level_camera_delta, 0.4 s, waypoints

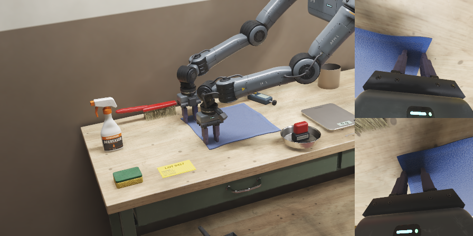R -11 827 1746, 0 100 0, 93 0 37, 36. L 65 827 1538, 0 100 0, -93 0 -36, 36. Camera 843, -4 42 90, 100 8 0

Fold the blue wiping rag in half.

R508502503501500500490 L508503502500500500490
